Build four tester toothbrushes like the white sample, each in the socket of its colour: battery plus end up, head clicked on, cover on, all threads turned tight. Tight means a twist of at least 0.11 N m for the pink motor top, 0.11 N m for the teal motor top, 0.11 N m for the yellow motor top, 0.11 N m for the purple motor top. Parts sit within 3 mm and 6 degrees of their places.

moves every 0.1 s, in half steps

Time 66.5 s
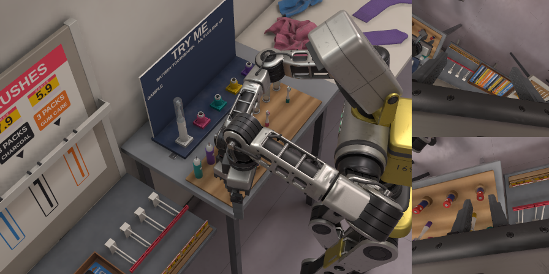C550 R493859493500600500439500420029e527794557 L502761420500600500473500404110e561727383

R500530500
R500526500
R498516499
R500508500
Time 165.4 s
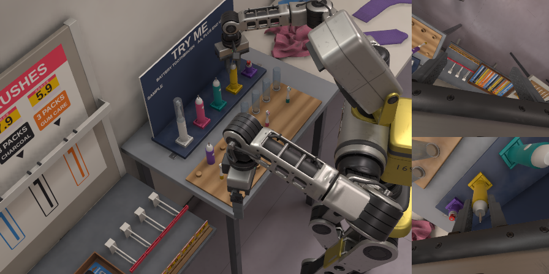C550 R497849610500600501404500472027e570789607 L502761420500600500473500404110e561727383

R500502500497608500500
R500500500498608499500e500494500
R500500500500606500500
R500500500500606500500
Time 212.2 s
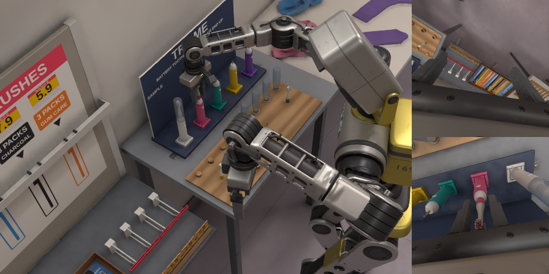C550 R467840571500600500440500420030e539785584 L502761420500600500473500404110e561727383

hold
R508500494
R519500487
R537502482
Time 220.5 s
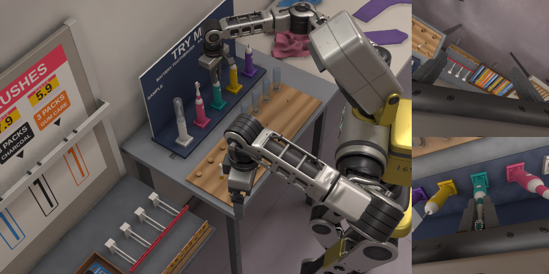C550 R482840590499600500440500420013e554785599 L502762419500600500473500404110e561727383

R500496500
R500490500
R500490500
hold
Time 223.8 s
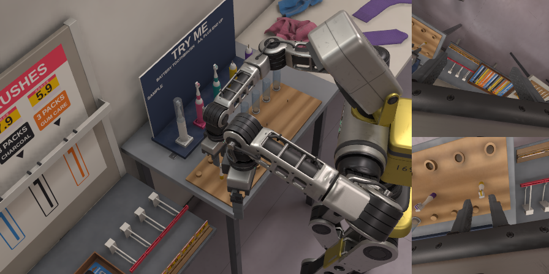C550 R484852511500600500440500420030e530792567 L502761420500600500473500404110e561727383

hold
hold
R499510502
R497524500
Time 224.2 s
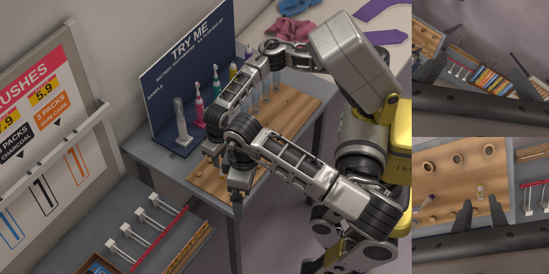C550 R484853511500600500440500420030e530793566 L502761420500600500473500404110e561727383

R498544499
R500562500e502526494
R502572501e502530491
R500568500e504532490
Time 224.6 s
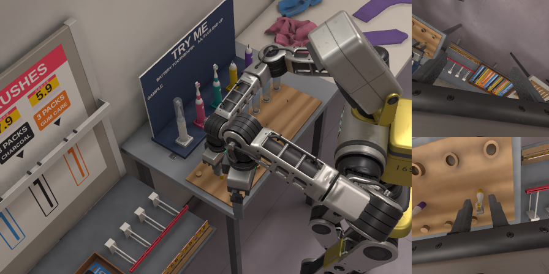C550 R484866511500600500440500420030e530798565 L502761420500600500473500404110e561727383

R500550500
R500530500
R500514500
hold
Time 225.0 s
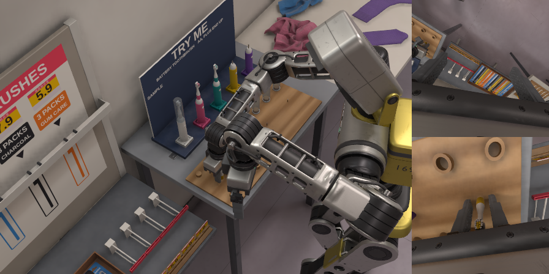C550 R484874511500600500440500420030e531803563 L502761420500600500473500404110e561727383

hold
R500498500500500500471
hold
hold
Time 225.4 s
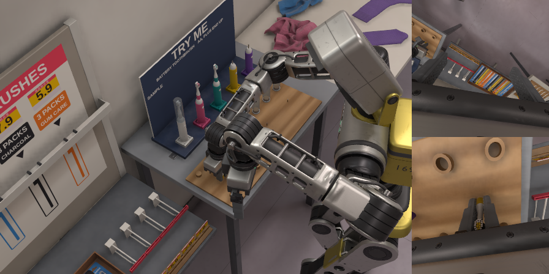C550 R484874511500600500440500420013e531802563 L502761420500600500473500404110e561727383

hold
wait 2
R500490500
R499478502
R499458504
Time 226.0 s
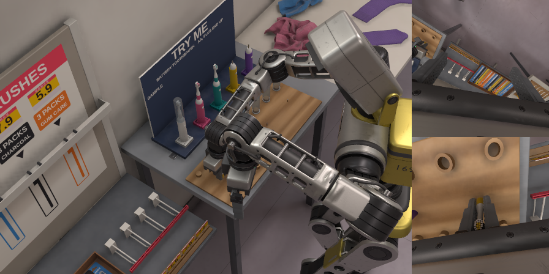C550 R484871511500600500440500420013e530801564 L502761420500600500473500404110e561727383

R502444515
R506444545
R511454576e524470564
R512460593e533472571
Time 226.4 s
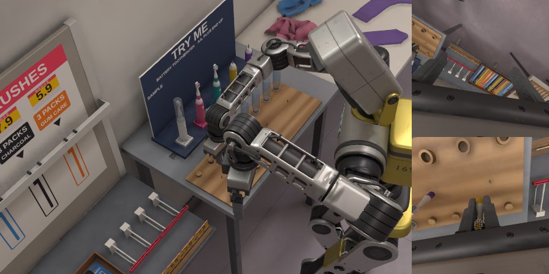C550 R485860520500600500440500420013e533795573 L502761420500600500473500404110e561727383

R514464597e540472572
R514466597
R512466598
R514468600
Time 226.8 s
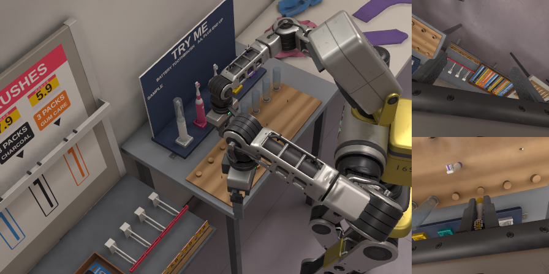C550 R488852542500600500440500420013e543790589 L502761420500600500473500404110e561727383

R512468601
R512470601
R514470600
R514470600e546478535
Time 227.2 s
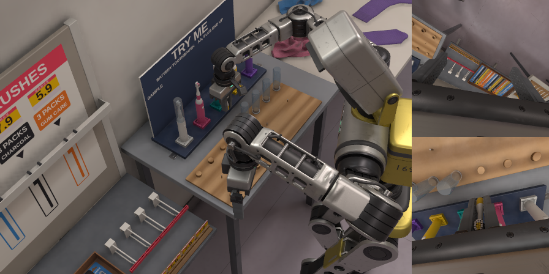C550 R491845564500600500440500420013e555787599 L502761420500600500473500404110e561727383

R512470601
R512472601
R512474601
R512474601
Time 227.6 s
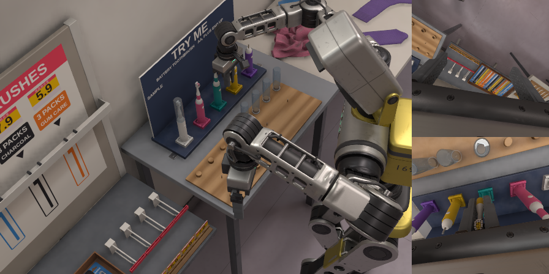C550 R494838587500600500440500420013e564784605 L502761420500600500473500404110e561727383

R512474598
R511478584
R510484570
R506490551e509490502
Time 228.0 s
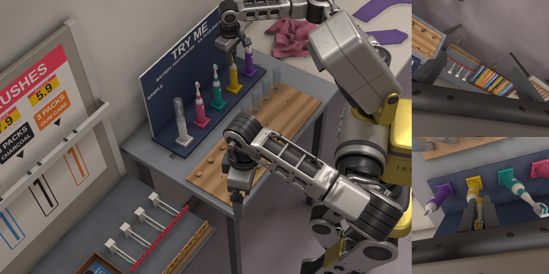C550 R497834606500600500440500420013e569783607 L502761420500600500473500404110e561727383

R503494530
R501496511
R500500503
hold
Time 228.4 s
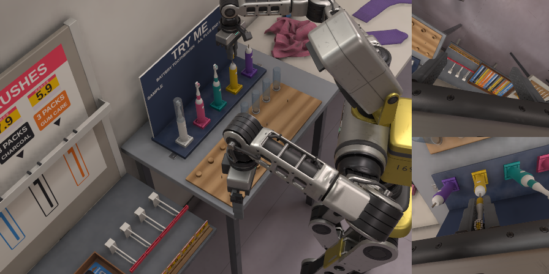C550 R497833610500600500440500420013e570781608 L502761420500600500473500404110e561727383

hold
R500508500
R502516501
R502520501
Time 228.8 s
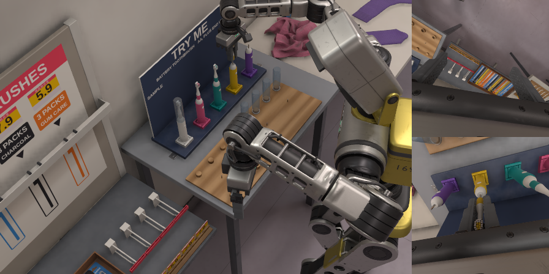C550 R498835610500600500440500420013e570782608 L502761420500600500473500404110e561727383

R500518500
hold
R500502500
hold
hold
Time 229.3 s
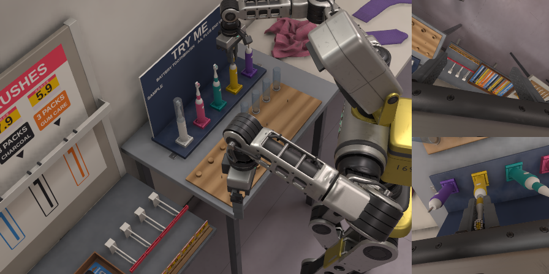C550 R498837610500600500440500420013e570783608 L502761420500600500473500404110e561727383

R500512500
R500524500
R500528500
R499528502
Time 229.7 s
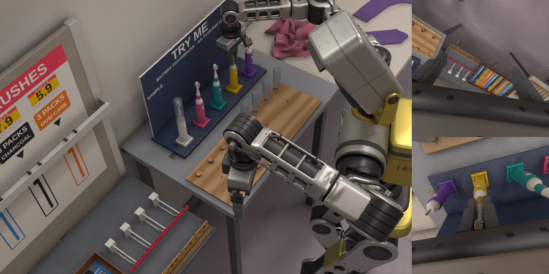C550 R497839610500600500440500420013e570784608 L502761419500600500473500404110e561727383

R500532500
R502534501
R502530501
hold
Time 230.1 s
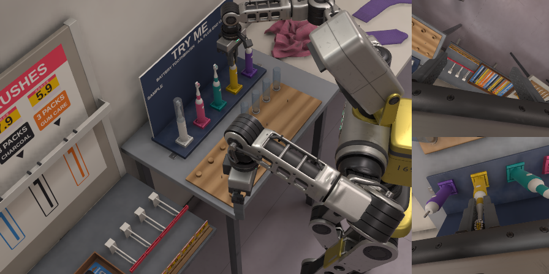C550 R498840610499600500440500420013e570785608 L503761419500600500473500404110e561727383

hold
R500518500
R500506500
R500498500
R500490500
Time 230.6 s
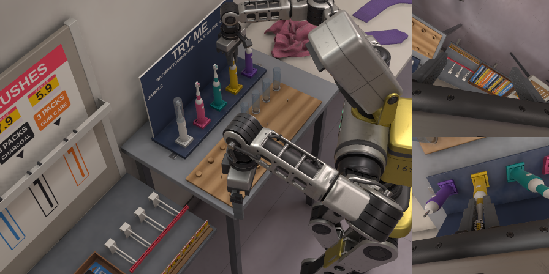C550 R497840610500600500440500420013e570785608 L502761420500600500473500404110e561727383

hold
R500494500
hold
hold
R500504500
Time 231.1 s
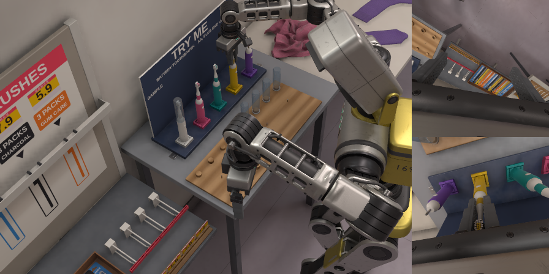C550 R498839610500600500440500420013e570784608 L502761420500600500473500404110e561727383

R500508500500500500517
R500508500
hold
hold
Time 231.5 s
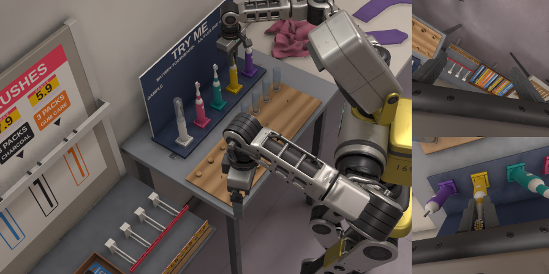C550 R498840610500600500440500420013e570785608 L502761420500600500473500404110e561727383

hold
hold
hold
hold
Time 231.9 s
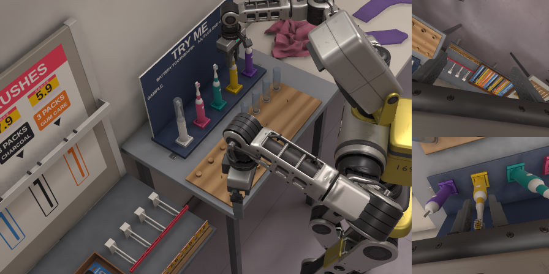C550 R498840610500600500440500420030e570785608 L502761420500600500473500404110e561727383

R507498495
R516496485
R525494466
R530494447
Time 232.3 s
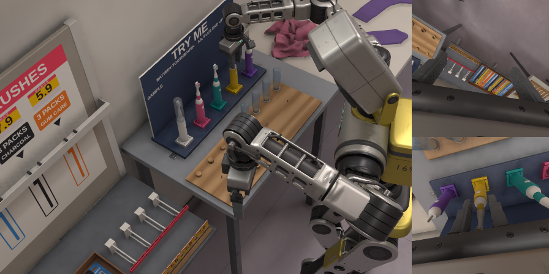C550 R501839606500600500440500420030e573784609 L502761420500600500473500404110e561727383

R530498426e522494508
R524502409e510494504
R517508401e490500496
R510512397e480506493
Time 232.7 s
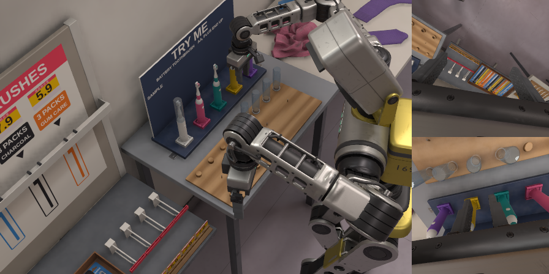C550 R506840587500600500440500420030e575784610 L502761420500600500473500404110e561727383

R504514398e468508488
R500516399e455504482
R497518400
R496520398
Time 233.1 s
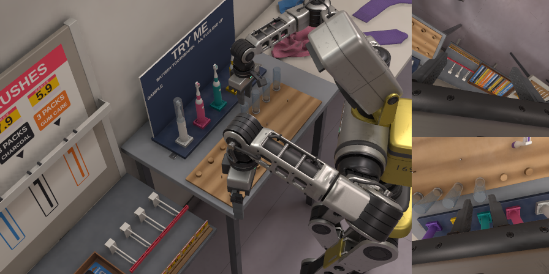C550 R506843565500600500440500420030e566785606 L502761420500600500473500404110e561727383

R495524400
R494526404
R494526418
R496524435
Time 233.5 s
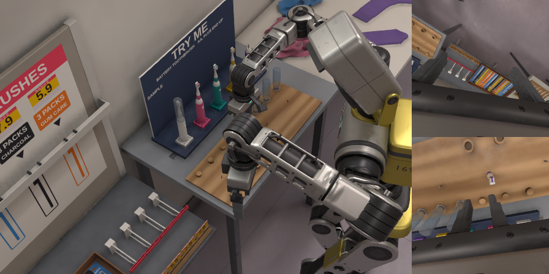C550 R505849544500600500440500420030e553789598 L502761420500600500473500404110e561727383

R497522458
R497516479
R499510492
hold
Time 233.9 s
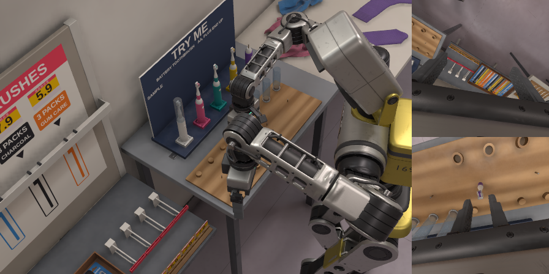C550 R505852538500600500440500420030e549791594 L502761420500600500473500404110e561727383

hold
hold
R500510500e498496499
R500524500
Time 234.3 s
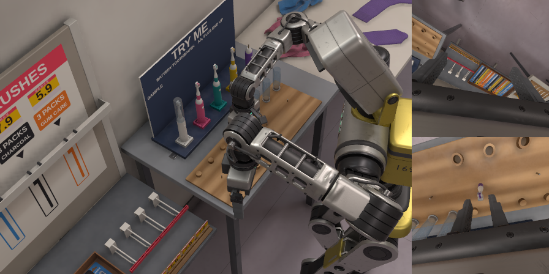C550 R505854538500600500440500420030e549791594 L502761420500600500473500404110e561727383

R500544500
R500562500
R500570500
R500568500
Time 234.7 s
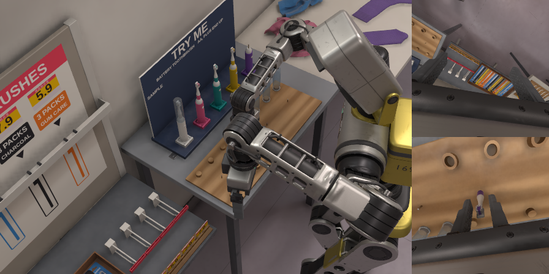C550 R505868538500600500440500420030e549797593 L502761420500600500473500404110e561727383

R500550500
R500530500
R500514500
hold
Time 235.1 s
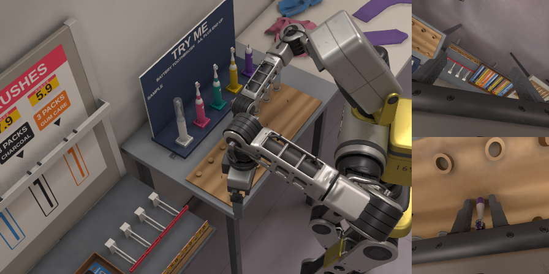C550 R505874538500600500440500420030e549801592 L502761420500600500473500404110e561727383

R500500500
R500500500500500500471
hold
hold
hold
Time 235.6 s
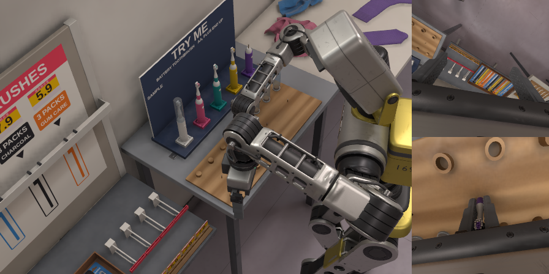C550 R505874538500600500440500420013e549801592 L502761420500600500473500404110e561727383

hold
hold
R500490500
R500478500
R500458500
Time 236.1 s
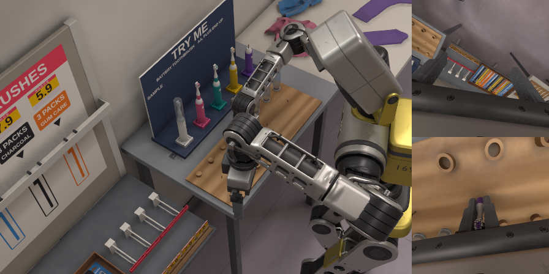C550 R505870538500600500440500420013e549800592 L502761420500600500473500404110e561727383

R500440506e504464514
R502426525
R505422546
R506432569
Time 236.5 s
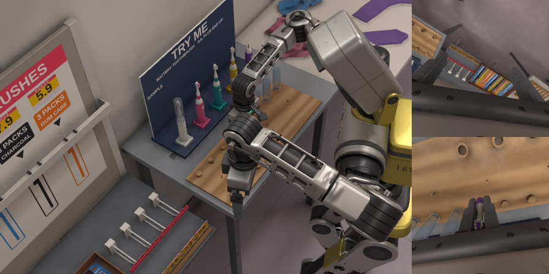C550 R505854545500600500440500420013e553792597 L502761420500600500473500404110e561727383

R507446583
R508458592
R506464596
R507470599
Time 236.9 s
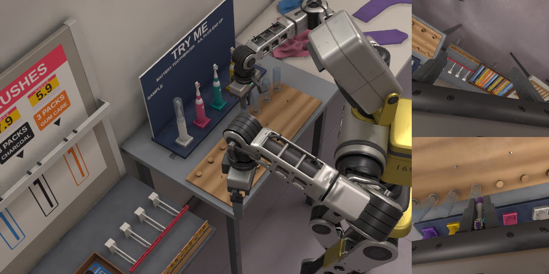C550 R507845566500600500440500420013e565787606 L502761420500600500473500404110e561727383

R507474599e551484523
R507478599e551484521
R507480599e546488517
R508482600
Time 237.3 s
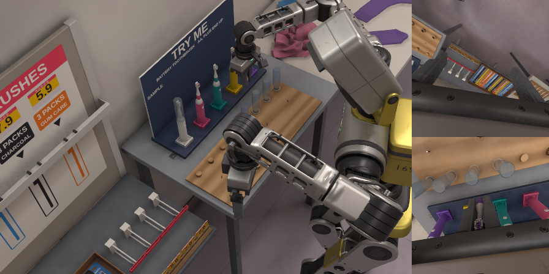C550 R509840588500600500440500420013e576784610 L502761420500600500473500404110e561727383

R508482600
R508482600
R507484602
R508486600
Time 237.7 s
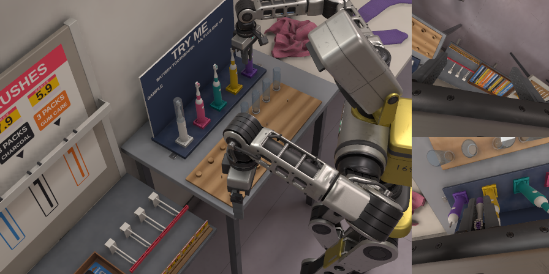C550 R511836610500600499440500420013e582783612 L502761420500600500473500404110e561727383

R508486597
R506486585
R505488568
R503492545e496490499 Le499500502
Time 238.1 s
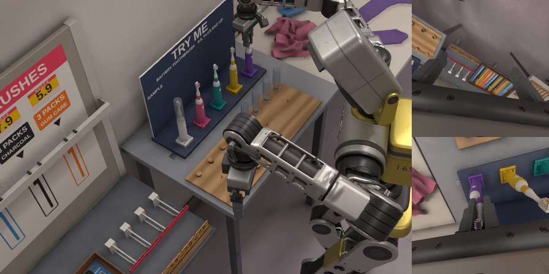C550 R512833628500600499440500420013e582783612 L502761420500600500473500404110e561727383

R500494527
R499496513
hold
hold
hold
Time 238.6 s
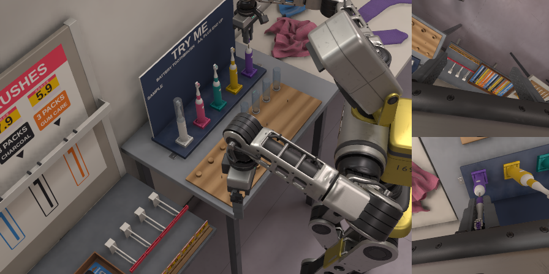C550 R512833630500600500440500420013e582781611 L502761420500600500473500404110e561727383

R503510500
R504518501
R503518503
R500516500
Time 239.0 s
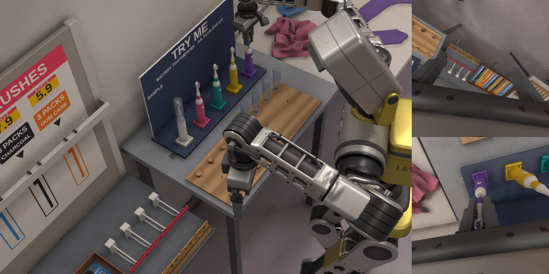C550 R513836630500600500440500420013e582782612 L502761420500600500473500404110e561727383

R500510500
hold
hold
R500512500
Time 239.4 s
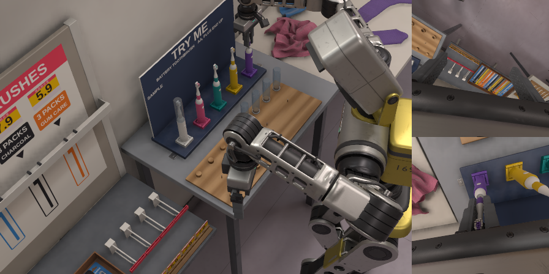C550 R513837630500600500440500420013e582783612 L502761420500600500473500404110e561727383

R500524500
R500530500
R500532500
R502534501
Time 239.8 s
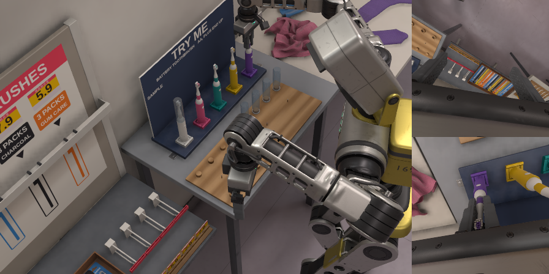C550 R512839630499600500440500420013e582784612 L502761419500600500473500404110e561727383

R502538501
R502538501
hold
R502530501
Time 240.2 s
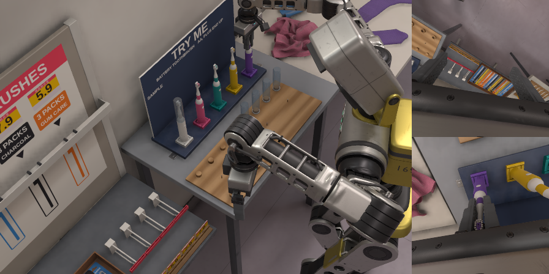C550 R512840630499600500440500420013e582784612 L503762419500600500473500404110e561727383

hold
R502528501
R502518501
R502506501
R502498501
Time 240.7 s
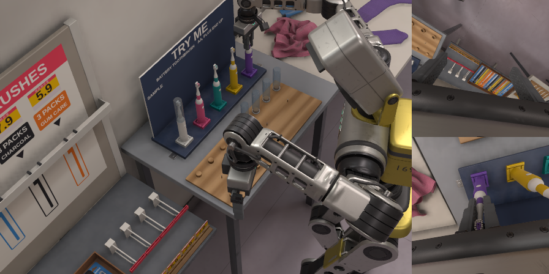C550 R512840630500600500440500420013e582784612 L502761420500600500473500404110e561727383

R500492500
R500490500
hold
hold
hold
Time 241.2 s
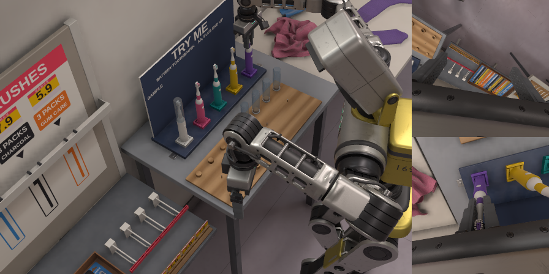C550 R512839630500600500440500420013e582784612 L502761420500600500473500404110e561727383

R500504500
R500508500500500500517
R500508500
hold
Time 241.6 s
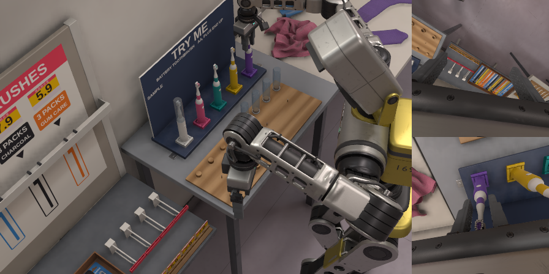C550 R512840630500600500440500420030e582784612 L502761420500600500473500404110e561727383

hold
hold
hold
R501498498500500500515
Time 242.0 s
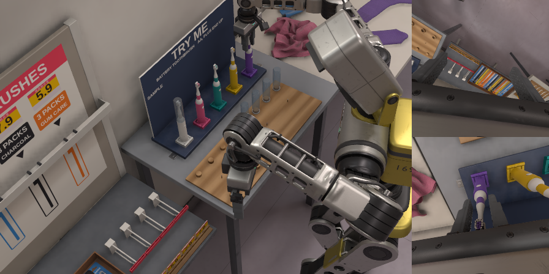C550 R512840630500600500440500420030e582784612 L502761420500600500473500404110e561727383

R508496494
R514494483
R523492464
R526490443
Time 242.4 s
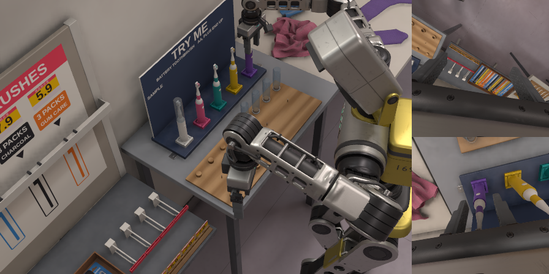C550 R516839624500600500440500420045e587784612 L502761420500600500473500404110e561727383

R517490419
R505492403
R492496397e490494499
R483500395e470494498
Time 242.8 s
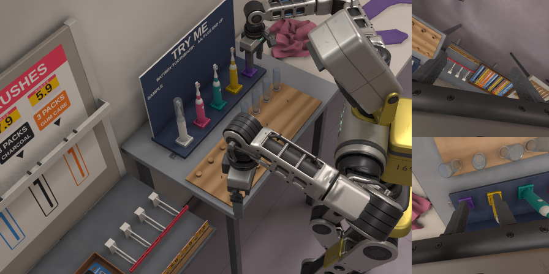C550 R516837603500600500440500420045e589783613 L502761420500600500473500404110e561727383

R476504397e457498494
R472508398e448502489
R469512401e441502486
R469518404
